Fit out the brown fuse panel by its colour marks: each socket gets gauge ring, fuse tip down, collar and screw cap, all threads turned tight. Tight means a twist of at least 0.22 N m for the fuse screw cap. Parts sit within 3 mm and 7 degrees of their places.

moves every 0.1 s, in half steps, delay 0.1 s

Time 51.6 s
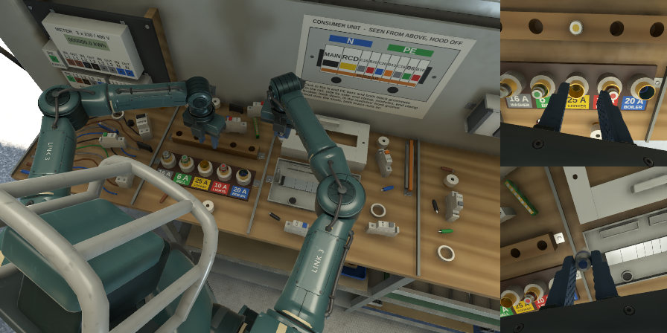C559 R522698392504599511595500469020e541642314 L467708393500600500589500455034e396643371

L503532577500508500500
L504530569
L503522552502504499500
L501512527
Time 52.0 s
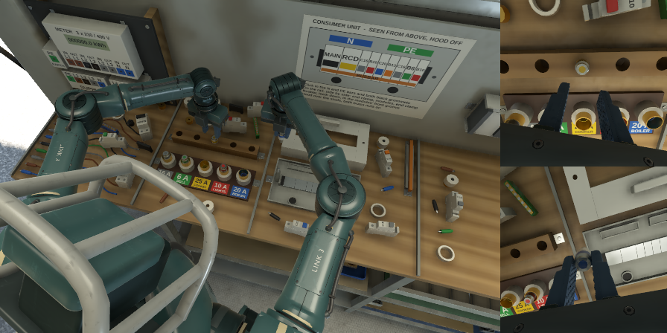C559 R522699392504599511595500469020e541642314 L468714407500600499587500451034e403648372

L500502510
hold
hold
L501518502
L501536502
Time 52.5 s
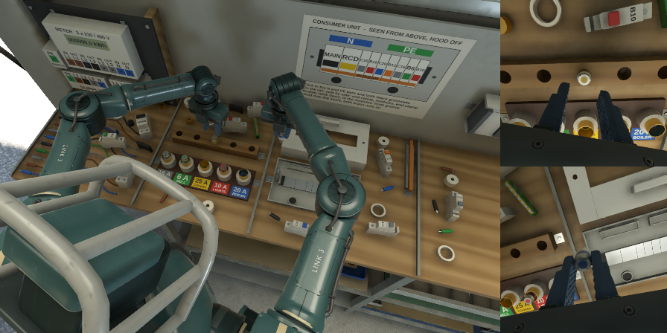C559 R522698392504599511595500469020e541642314 L468714408500600500587500451034e403648372

L501552502e510516500
L500552503e510518500
L500542500
L500530500500500500465
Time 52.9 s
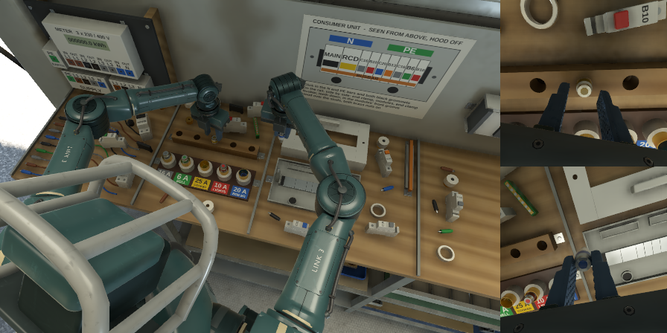C559 R522698392504599511595500469020e541642314 L468723408500600500587500451034e405651372

L501514502
L500506500
hold
hold
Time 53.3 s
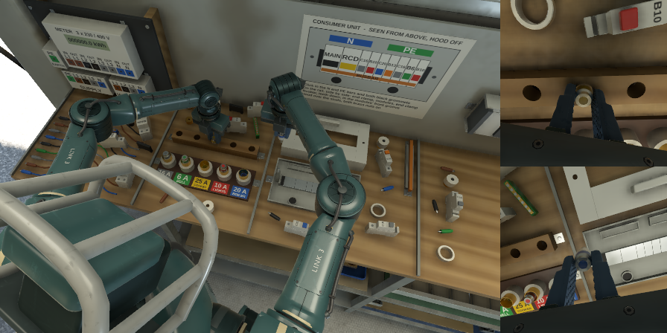C559 R522698392504599511595500469020e541642314 L468727408500600500587500451020e406654371

hold
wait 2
L500484500
L500462500
L500434500
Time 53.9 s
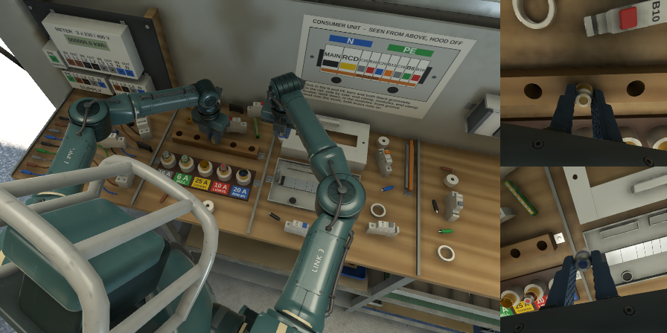C559 R522699392504599511595500469020e541642314 L468725408500600500587500451019e405653371

L499416496
L494418479
L489432458e465460498
L482460433e456470497
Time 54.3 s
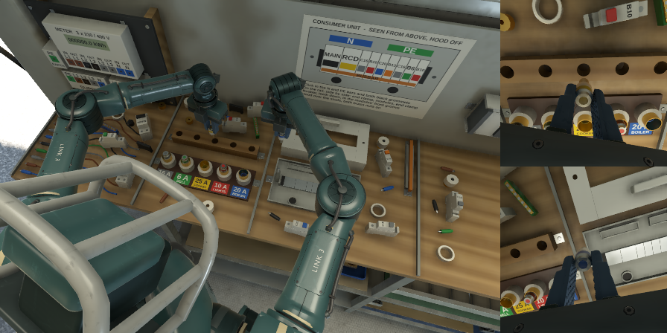C559 R522698392504599511595500469020e541642314 L467708404500600501587500451019e400644371

L478484415498500501500e452482495
L476510409e451498493
L477522418e462506495
L485534443e473512496
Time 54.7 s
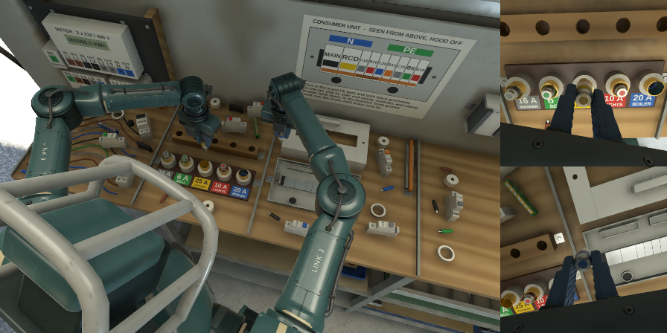C559 R522699392504599511595500469020e541642314 L463707389500600501587500451019e392642370

L493536472e492510499
L498526491e500508500
Le497504500
hold
